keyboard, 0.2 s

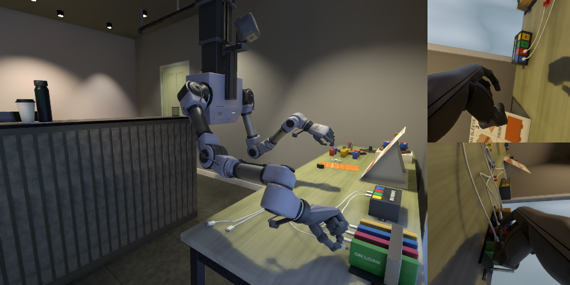R 351 375 537, 57 68 -47, 73 -16 66, 2, tips 15 33 109, 22 55 110, 5 45 62, -12 43 56, -28 40 51. L 626 209 1152, 68 73 7, -29 18 94, 15, tips 15 -26 108, 23 -67 109, 5 -44 74, -11 -40 66, -27 -38 60. Base. Camera 1239, 0 16 99, 100 0 0

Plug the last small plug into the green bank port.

R> d2 f1 s2 x2
